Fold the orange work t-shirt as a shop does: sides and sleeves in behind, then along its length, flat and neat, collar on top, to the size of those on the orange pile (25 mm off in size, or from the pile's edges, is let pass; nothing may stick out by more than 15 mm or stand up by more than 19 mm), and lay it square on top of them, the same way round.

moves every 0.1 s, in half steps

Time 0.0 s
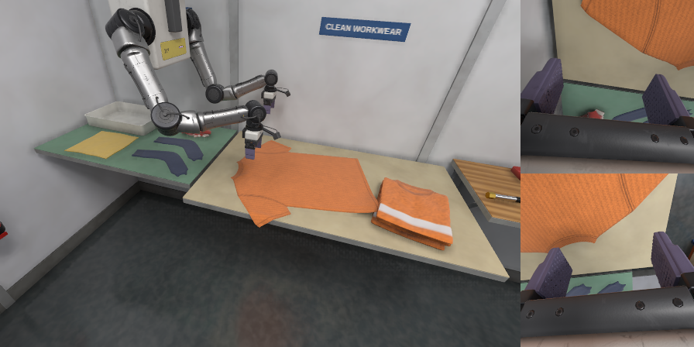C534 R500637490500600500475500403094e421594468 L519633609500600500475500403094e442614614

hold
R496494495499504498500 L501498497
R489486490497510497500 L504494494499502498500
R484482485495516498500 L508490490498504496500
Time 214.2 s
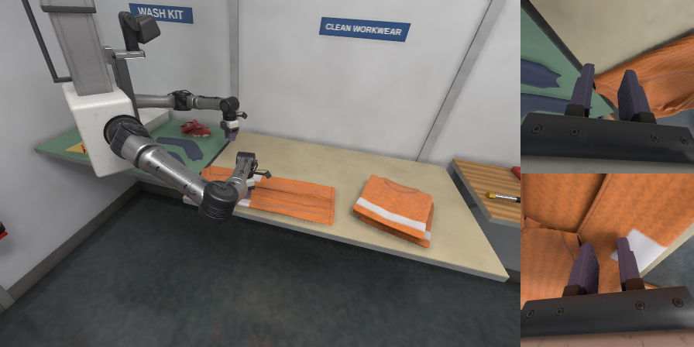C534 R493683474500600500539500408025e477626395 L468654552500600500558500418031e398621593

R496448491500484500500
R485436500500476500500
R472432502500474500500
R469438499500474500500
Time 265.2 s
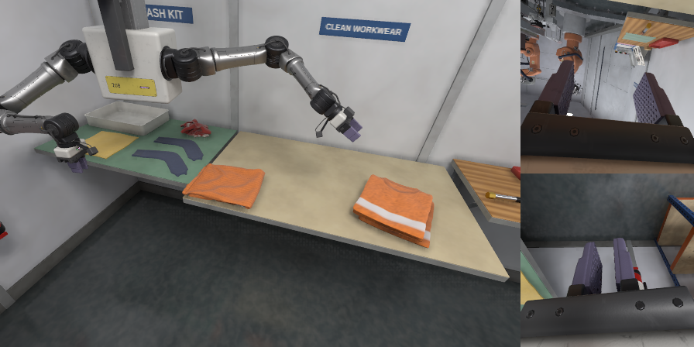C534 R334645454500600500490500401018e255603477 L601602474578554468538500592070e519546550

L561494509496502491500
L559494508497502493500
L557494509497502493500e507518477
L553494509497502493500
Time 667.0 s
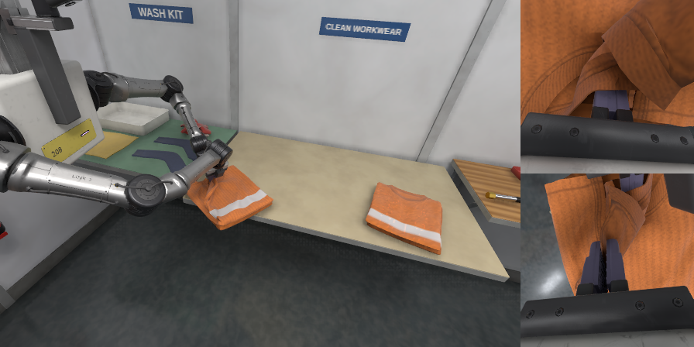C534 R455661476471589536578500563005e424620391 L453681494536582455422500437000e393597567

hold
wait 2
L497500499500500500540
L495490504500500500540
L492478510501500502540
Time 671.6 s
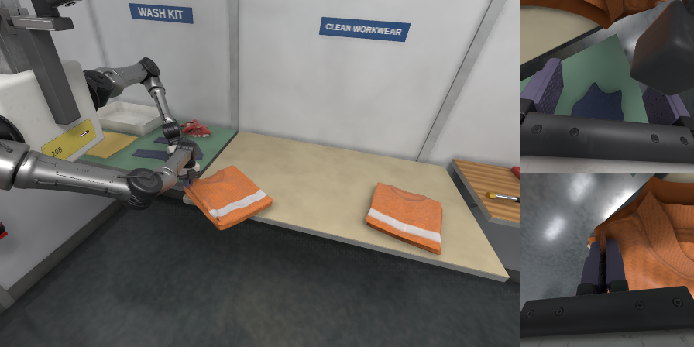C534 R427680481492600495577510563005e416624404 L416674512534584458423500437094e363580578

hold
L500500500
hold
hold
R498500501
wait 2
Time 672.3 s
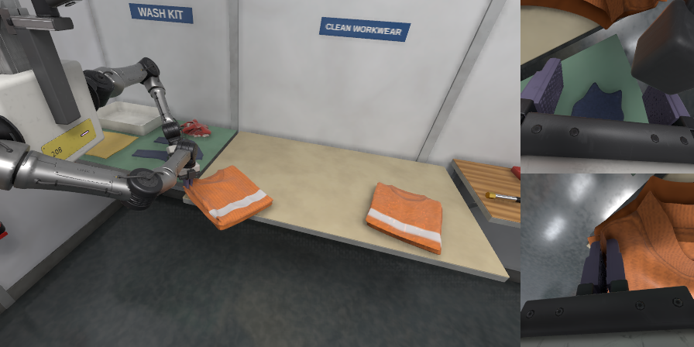C534 R427680481492600495577510563005e416624404 L416674512534584458423500437094e363580578

hold
R494500496499500498535
R490500493
R489500490
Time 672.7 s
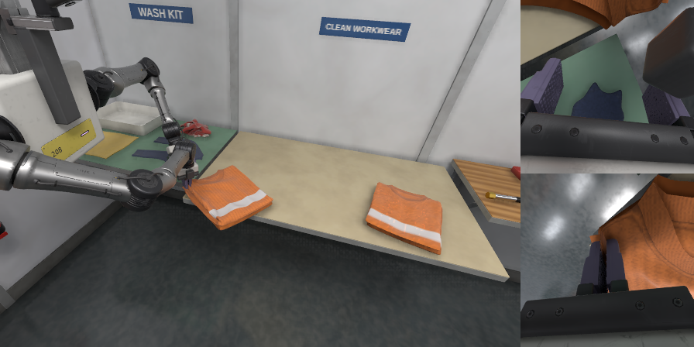C534 R425680480493600495577509563005e417624403 L416674512534584458423500437094e363580578

R489496490
R490488492
R493480494501500502500
R498478492503500501500
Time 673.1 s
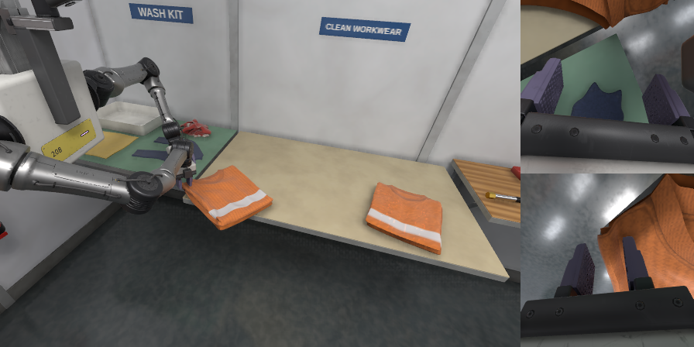C534 R423678479492600495577509563036e418624400 L416674512534584458423500437094e363580578

R503478488507500501500
R503474483509500500500
R502470481512500501500
R502468481513500500500
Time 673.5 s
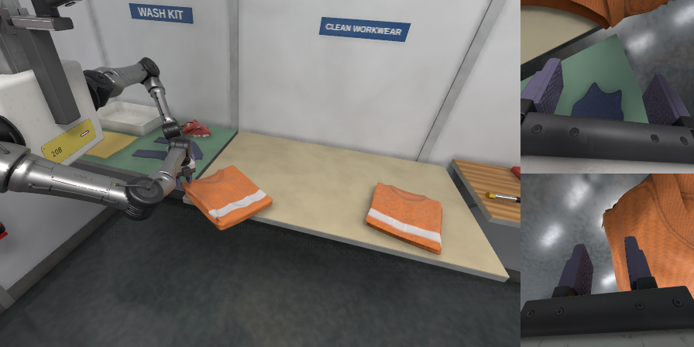C534 R424671475492600503577504563040e421624393 L416674512534584458423500437094e363580578

R504468480513500500500
R503472483512500501500
R502478486507500501500
R501488493504500500500
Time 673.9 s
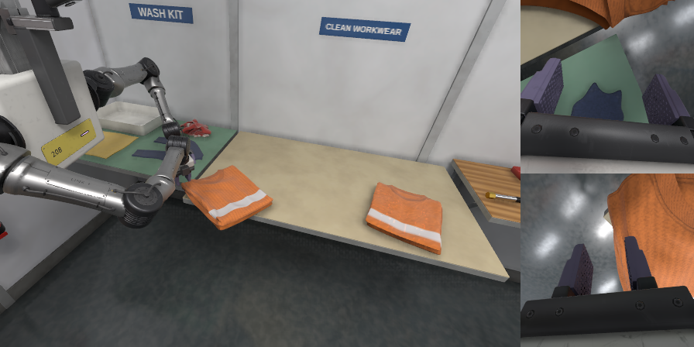C534 R425665471492599510577500563040e423624386 L416674512534584458423500437094e363580578

R501496497
hold
hold
R500496500 L500496500
R500484500e496488502 L500482500e500482500
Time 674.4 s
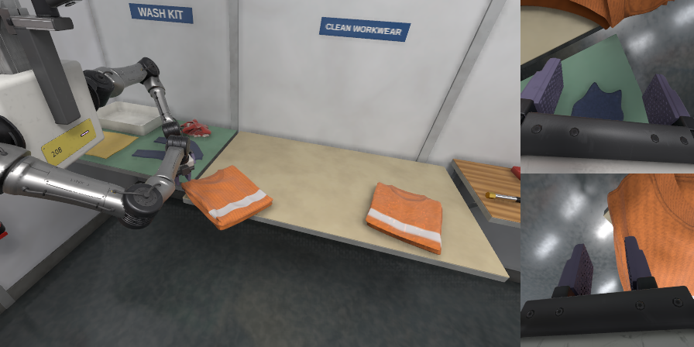C534 R425665471492599511577500563040e423624385 L416674512534584458423500437094e362580578

R500466500e496470502 L500466500e500466500
R501454502e499456503 L501454502e498456501
R501450502e503454501 L503450501e496454500
R500452500e503456501 L500452500e496456500
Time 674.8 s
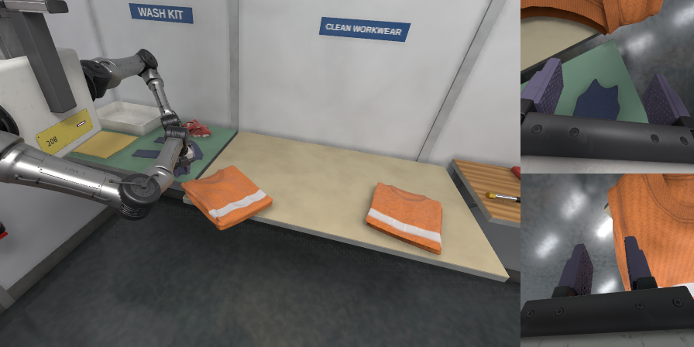C534 R425654471492599511577499563040e423616385 L416663512535584458423500437094e362571579

R500462500e500462500 L497464499e502462499
R500478500e496470500 L500478500e508472498
hold
hold
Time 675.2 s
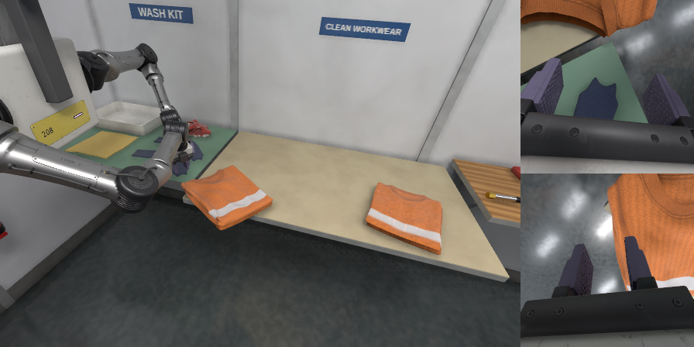C534 R425650471492599511577500563040e422609385 L416659512534584458423500437094e363565578

R499502498
hold
hold
B499496497
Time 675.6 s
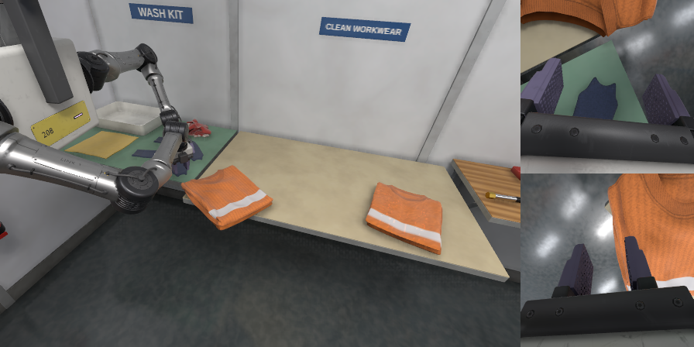C534 R425650471492599511577499563040e422610385 L416659512534584458423500437094e362565578

B497485490
B494470479
B491457470
B491448464
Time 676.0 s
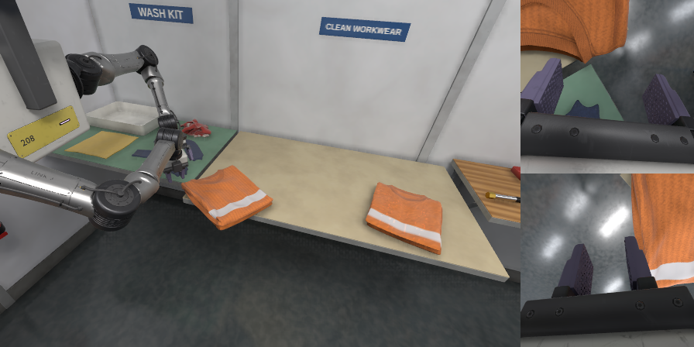C534 R424650455492599511581500559040e417610369 L417659496532584456419500441094e368565566

B492445462
L502500499 B494449464
B497458470
B498471480
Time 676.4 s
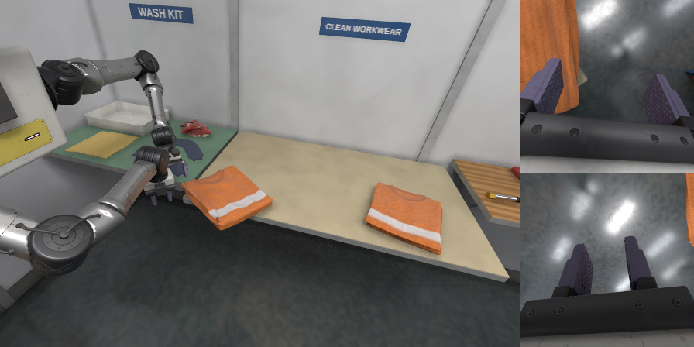C534 R421650420494599512587500549040e405610339 L419660462527584452413500451094e378565540

R502498508 B499486491
hold
hold
hold
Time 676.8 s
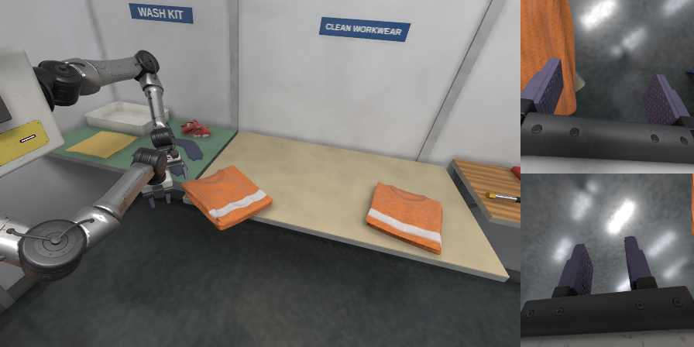C534 R421650419494599512587499549040e403610334 L419659461526584452413500451094e379565535

hold
hold
hold
hold
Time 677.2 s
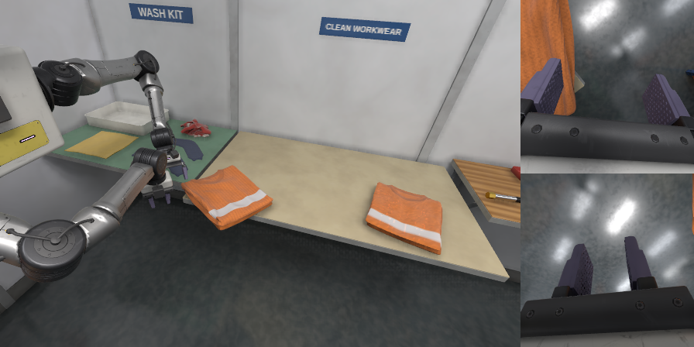C534 R421650419494599512587500549040e403610334 L419659461526584452413500451094e379565536

hold
R500496480502502499500 L498504496504498498500
R500492461503506501500 L502506495508496494500
R500488443503508501500 L502506490509496491500
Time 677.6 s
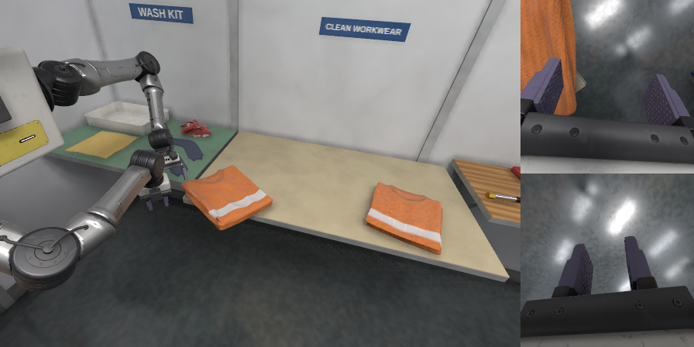C534 R421649413494599514589499546040e403610330 L419660460530585456413504450094e380566535

R498486439503510503500 L502506490511496491500
R499486435505510502500 L501508493513494490500
R498486428505510502500 L502508490513494490500
R498484419505512502500 L503508488513494490500
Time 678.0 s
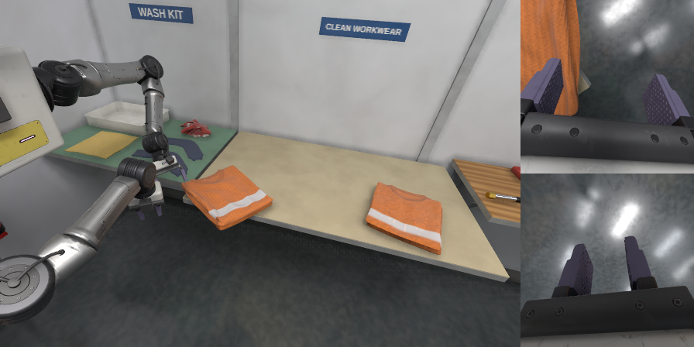C534 R421646398494598518592498539040e400611314 L420662458538586465416516448094e383569534

R498482415505512502500 L504508489514492487500
R499480412505512502500 L501510488516492486500
R498482409505514502500 L503510488516492486500
R498480404505514502500 L503510488516492486500
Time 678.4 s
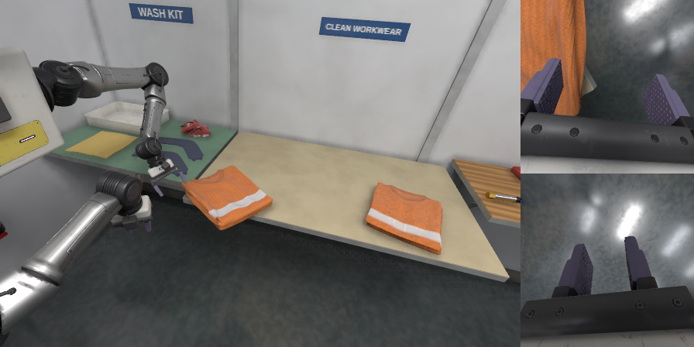C534 R420642381495597522595498530040e394610295 L420664455547585476421528446094e389575531

R500480403506514504500 L503510488517492485500
R500480403508514503500 L502510486519492485500
R498480404507514501500 L502510486519490485500
R498478404505514502500 L502510486519490485500
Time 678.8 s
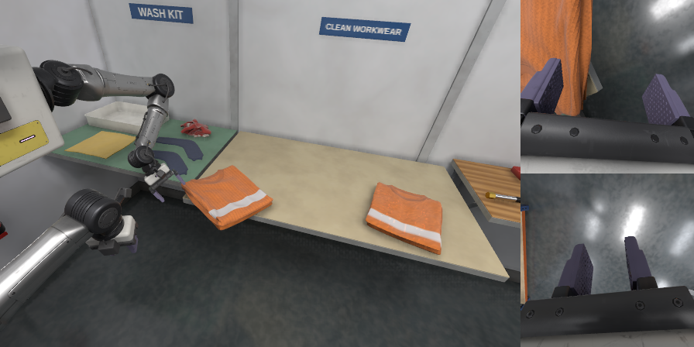C534 R420637357497596528598498519040e383608277 L421666452559581493430546446094e396584526

R499480406505514502500 L505510487519490485500e535548462
R499482410505514502500 L507512486521490484500e537550457
R498482415505512502500 L507514486521490484500e534552454
R498482419505512502500 L507516486521490484500
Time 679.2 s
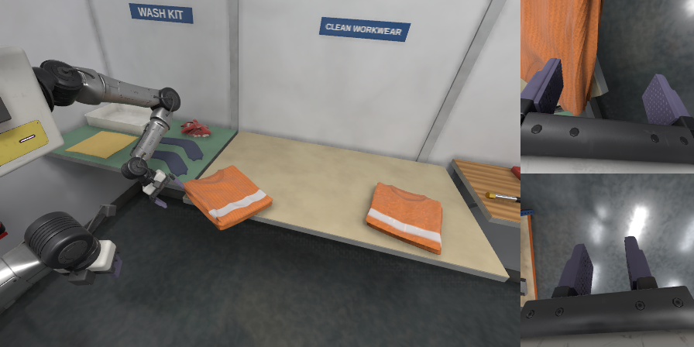C534 R420632338499594533600499508040e370602262 L423669449568572510441563449094e403595517

R500484423505512502500 L509516487521490484500
R499484430505510502500 L513516485520490482500
R500486438504508500500 L513516485520490482500
R499488445503508501500 L511516486521490484500
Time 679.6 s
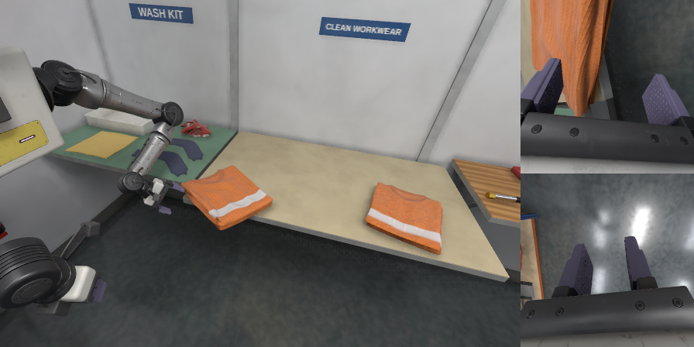C534 R420629323500593536600499501040e360597254 L425672446576560526453577456094e408606506

R499492454503508501500e473478479 L509516487521490484500
R499494474 L509516487520490482500
R501498493 L511516486518492483500
L511514486519492485500e488544464
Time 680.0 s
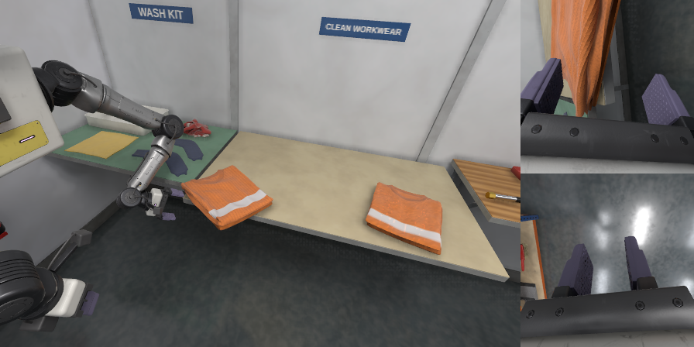C534 R420628318501593537600500498040e356594251 L428676443580545539467588466094e410616496

L509514485519492485500e442566483
L507514486517490485500e415574493
L505514491517490485500e422564488
L513512499517492485500e446546483
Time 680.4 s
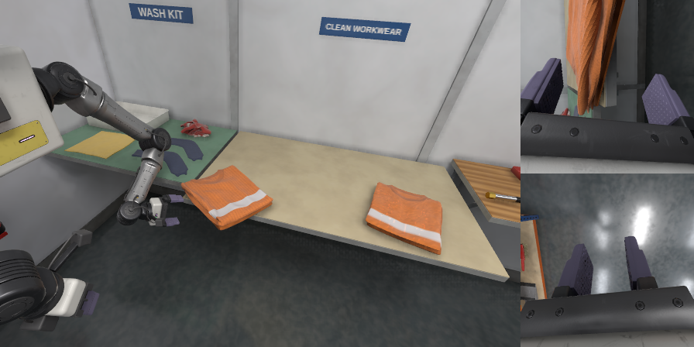C534 R420628318501593537600500498040e356594251 L429679440581530551479595477094e396630492

L520512504517494485500e464532484
R500500500 L519510507516494486500e474524481
L516510506515494489500e478522481
L515510504513494490500e482520480
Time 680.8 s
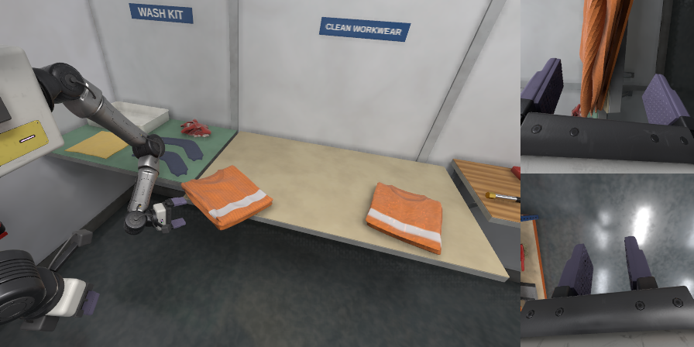C534 R420628318501593537600500498040e356594251 L433681442580516558489599488094e389636488

L515510504512494488500e485518481
L512508503512494488500e488516479
L512508503511496491500e489514481
L512508501510496493500e491512484
